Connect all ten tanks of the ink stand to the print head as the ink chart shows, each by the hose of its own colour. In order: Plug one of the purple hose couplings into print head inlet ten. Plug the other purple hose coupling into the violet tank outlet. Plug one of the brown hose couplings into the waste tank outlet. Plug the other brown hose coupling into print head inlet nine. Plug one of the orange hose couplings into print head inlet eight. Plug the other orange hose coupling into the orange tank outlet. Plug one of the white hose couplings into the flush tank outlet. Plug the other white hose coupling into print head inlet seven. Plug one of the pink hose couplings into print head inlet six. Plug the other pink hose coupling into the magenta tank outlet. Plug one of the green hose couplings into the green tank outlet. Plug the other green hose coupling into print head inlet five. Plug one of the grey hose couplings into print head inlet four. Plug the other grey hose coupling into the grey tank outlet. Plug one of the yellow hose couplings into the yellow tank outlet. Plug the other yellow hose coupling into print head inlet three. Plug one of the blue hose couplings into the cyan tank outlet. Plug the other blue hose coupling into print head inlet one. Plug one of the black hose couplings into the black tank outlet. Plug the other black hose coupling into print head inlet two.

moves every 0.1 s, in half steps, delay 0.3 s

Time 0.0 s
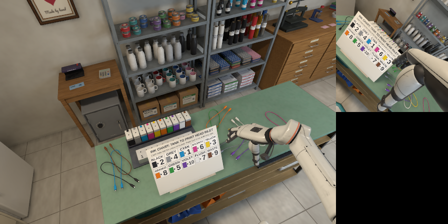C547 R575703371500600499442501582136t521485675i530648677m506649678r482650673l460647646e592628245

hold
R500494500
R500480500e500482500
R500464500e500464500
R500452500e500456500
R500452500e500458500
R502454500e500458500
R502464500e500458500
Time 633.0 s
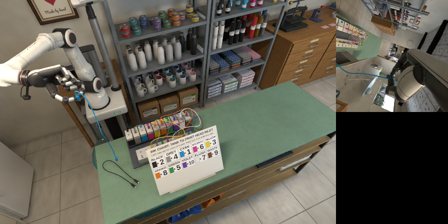C547 R397629398577537448556500583000t525551655i526578657m509564588r485562579l468560572e349610504

hold
hold
hold
hold
hold
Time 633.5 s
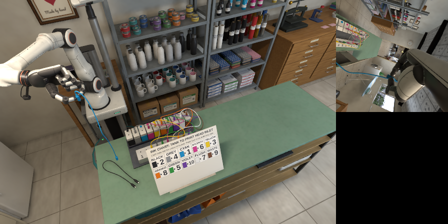C547 R397629398577537448556500583000t525551655i526578657m509564588r485562579l468560572e349610504

hold
hold
hold
hold
hold
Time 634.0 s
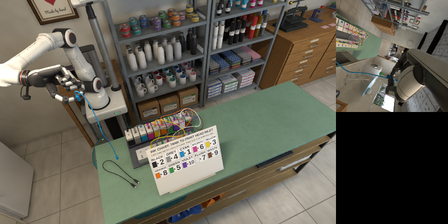C547 R397629398577537448556500583000t525551655i526578657m509564588r485562579l468560572e349610504

hold
hold
hold
hold
hold
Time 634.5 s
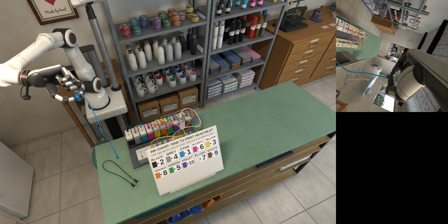C547 R397629398577537448556500583000t525551655i526578657m509564588r485562579l468560572e349610504

hold
hold
hold
hold
hold
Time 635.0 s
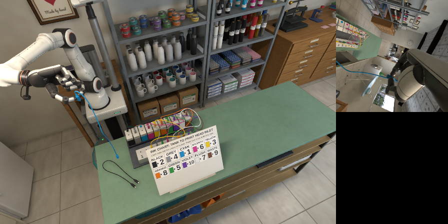C547 R397629398577537448556500583000t525551655i526578657m509564588r485562579l468560572e349610504

hold
hold
hold
hold
R504504479
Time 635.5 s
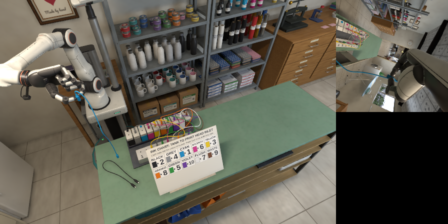C547 R397629398577537448556500583000t525551655i526578657m509564588r485562579l468560572e349610504

R508510453
R510516438
R509514440t502515493i503487492r500500501
R509512444501502498500t502517492i503484491
R509512444t503519490i504482489
R507514443t503522488i504480487
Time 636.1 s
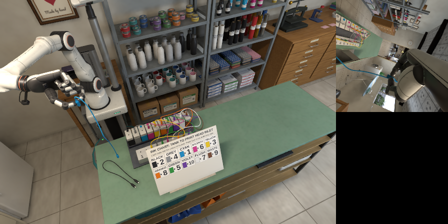C547 R399631389577538448556500583000t525551655i526578657m509564588r485562579l468560572e348612496

R507514443t503524487i505478486
R509512444t503525486i505477485
R510512442
R510512442
R507512443
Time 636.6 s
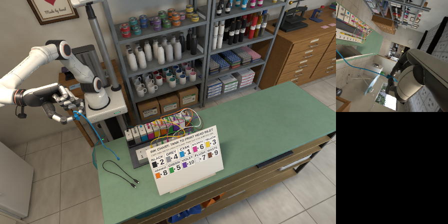C547 R402635374577539449556499583000t525551655i526578657m509564588r485561580l468559572e347616480

R506512445497502498500
R508510449
R504506470
R501500491
R498494503
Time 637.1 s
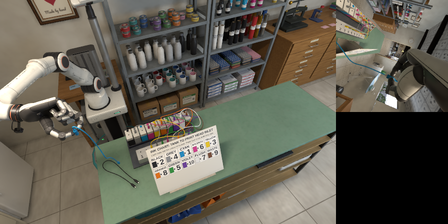C547 R405639357577538449556499583000t525551655i526578657m509564588r485561580l468559572e346625464

Rt503521488i504480487r500500499
Rt502517491i503484490m500501498r500501497l500501499
Rt502512494i502488493
Rt501512494m500500499r500501499
Rm500499501
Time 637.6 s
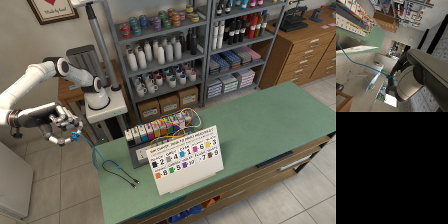C547 R405640353577537448556499583000t525551655i526578657m509564588r485561580l468559572e346628460

hold
Ri502489493r500499501l501499501
hold
hold
hold
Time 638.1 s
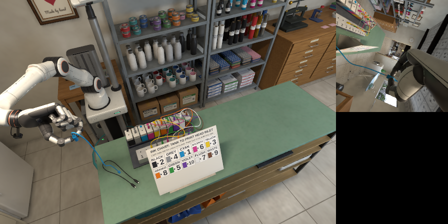C547 R405640353577537448557500582000t525551655i526578657m509564588r486562578l468560571e346628460

hold
hold
hold
hold
hold
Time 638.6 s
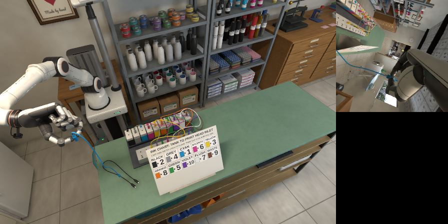C547 R405640353577537448557500583000t525552655i526578657m509564588r486561579l468559572e346627460

hold
hold
hold
hold
hold
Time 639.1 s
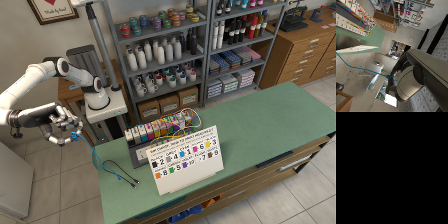C547 R405640353577537448557500583000t525552655i526578657m509564588r486561579l468559572e346628460

hold
hold
hold
hold
hold
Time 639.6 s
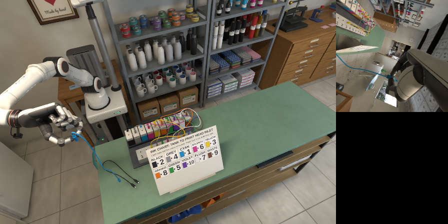C547 R405640353577537448557500583000t525552655i526578657m509564588r486561579l468559572e346628460

hold
hold
hold
hold
hold
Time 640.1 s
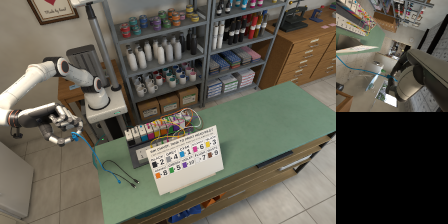C547 R405640353577537448557500583000t525552655i526578657m509564588r486561579l468559572e346628460

hold
hold
hold
hold
hold
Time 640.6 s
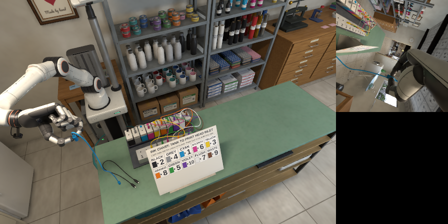C547 R405640353577537448557500583000t525552655i526578657m509564588r486561579l468559572e346628460

hold
hold
Rt502511496i503488493m500500501
hold
hold
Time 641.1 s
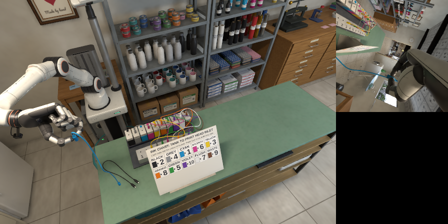C547 R405640353577537448557500583000t525552655i526578657m509564588r486561579l468559572e346628460

hold
hold
hold
hold
hold
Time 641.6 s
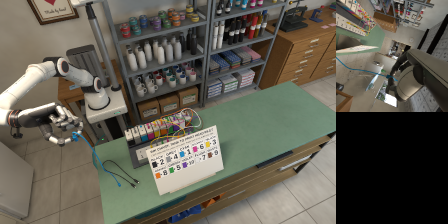C547 R405640353577537448557500583000t525552655i528578658m509564589r486561579l468559572e346628460

hold
hold
hold
hold
hold
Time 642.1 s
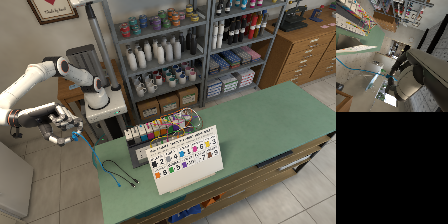C547 R405640353577537448557500583000t525552655i528578658m509564589r486561579l468559572e346628460

hold
hold
R499498497
R500500493
R501502491
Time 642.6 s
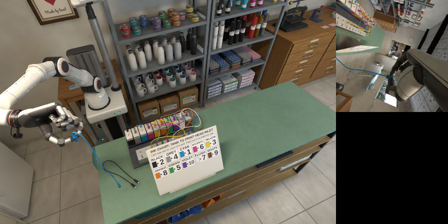C547 R405640353577537448557500583000t525552655i528578658m509564589r486561579l468559572e346628460

R501504491
R499506490
R499508490
R499508490
R501510491
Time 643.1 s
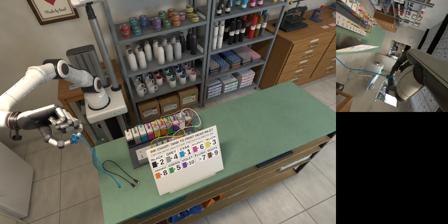C547 R406640351577537448556500583000t525552655i528578658m509564589r486561579l468559572e346630457

R500512493
R501516494
R503530507500498500500
R509544524499496502500
R515550544501494503500
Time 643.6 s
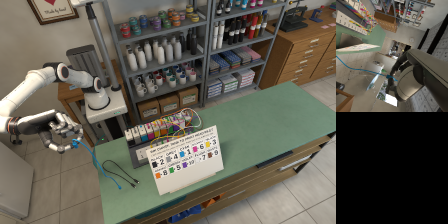C547 R406644347577537448556500583000t525551655i528578658m509564589r486561579l468559572e346632454

R522548563501492506500t502514493i501485490
R527548578503490507500t503516492i502483489
R533550588503486507500t504519490i504481488
R533554591504484509500t504521489i505480487
R533562591504482509500t504523487i505478485
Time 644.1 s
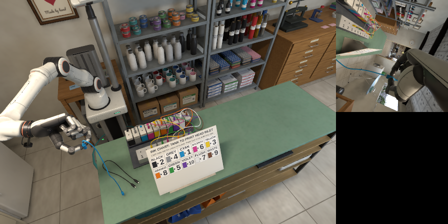C547 R409655355578538451553500585000t525551656i526578657m509564589r486561579l468559572e348626462

R533564588504480509500t504524486i505477484
R531566583505478510500
R531566583505478510500
R531568583505478510500
R532568585504478509500
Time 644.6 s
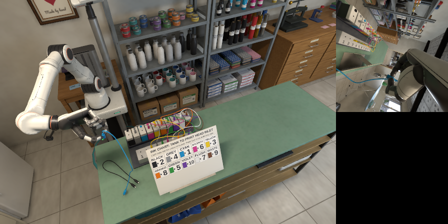C547 R418672380581543461542503591000t525551656i526578657m509564589r486561579l468559572e351618476

R532568585504478509500
R534564586505478510500
R534562586505478510500
R534556589504480509500
R535554592505482508500
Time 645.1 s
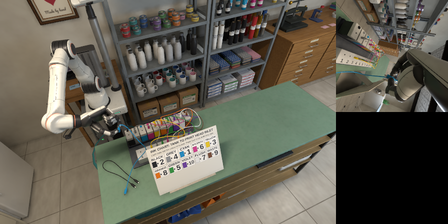C547 R427691403583551477525503597000t526551656i527578657m509564589r486561579l468559572e355616481

R536552595505482508500
R533550591503482507500
R531548583503486507500
R528552573503488507500
R519552554502490504500
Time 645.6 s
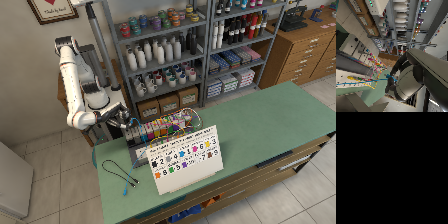C547 R436707428582557492508502600000t526551656i527578657m509564589r486561579l468559572e358614486

R511552535502492501500
R506548520502494501500
R502538508
R499520502
R497504501
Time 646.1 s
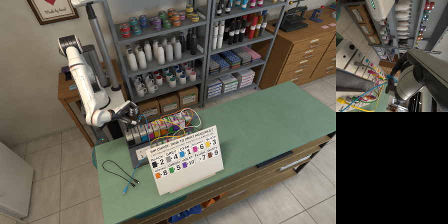C547 R443722446579561501498501600000t526551656i527578657m509564589r486561579l468559572e362615487

Rt503523487i504478486
Rt503519490i503482489m500500499r500501499l501501499
Rt502515493i502486492m500501497r499502498l500501499
R497498501500498500500t502512494i502488493m500501498r499501499
Rm501500500l501500500
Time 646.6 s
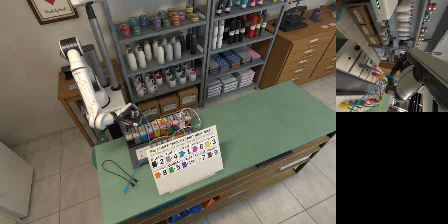C547 R443727447579561503496500600000t526551656i527578657m509564589r486561579l468559572e364616484

Rm500499502l501499501
R499500502
Ri501488493r500499501
R499508502
R499520502500500496500
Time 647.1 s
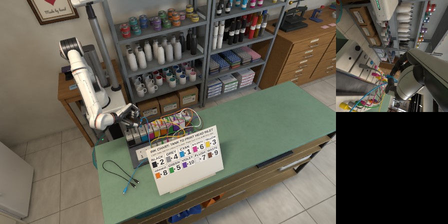C547 R443727447579561503496500600000t526551656i527578657m509564587r485562578l468560571e364616483

R498536503501500491500
R498544503502500489500
R498548503502500489500
R498548503502500489500
R496540502500500493500t502513493i502487493
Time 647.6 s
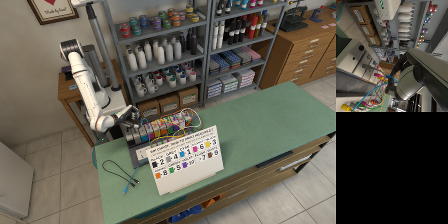C547 R443731447581559504495500600000t526551656i526578657m509564588r485561579l468560572e365618480

R497528501t500514493
R499518502498500499500
R499512502t500513494
R497510501
R497508501
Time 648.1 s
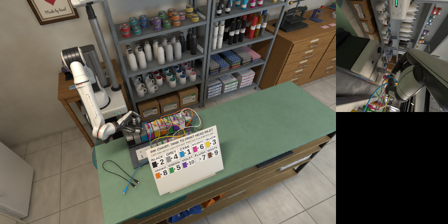C547 R443743448585552505495499600000t525551656i526578657m509564588r485561579l468560572e368623470

R497504501
R493502500t502514493
R488502500t502517492i503484491
R486502501t503519490i504482489
R484502499t503521488i504479487
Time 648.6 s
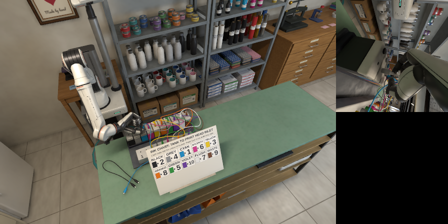C547 R443745448585552504495500600000t524551656i526578657m509564588r485561579l468560572e369624469

R479502499t504523487i505477485
R484502499t504526485i505475483
R491504499
R496504500i505474483
hold
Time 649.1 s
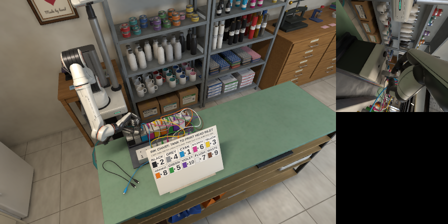C547 R441745448585552504495500600000t523552655i527579658m509564588r485561579l468560572e368624469

hold
hold
hold
hold
hold
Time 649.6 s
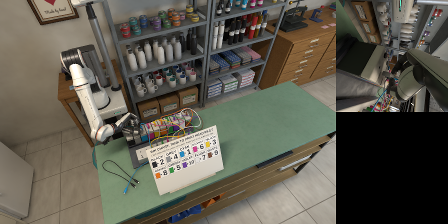C547 R440746447585552504495500600000t522552655i526579658m509564588r485561579l468560572e368624468

hold
hold
R496504500
R497508501
R497510501
R497512501
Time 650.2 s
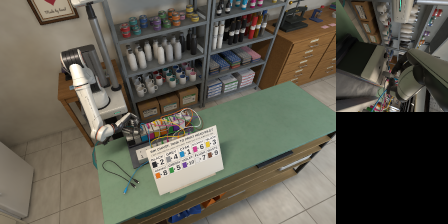C547 R440746447585552504495500600000t522552655i526579658m509564588r485561579l468560572e368624468

R498512499
R498514499
R498516499
R498516499
hold
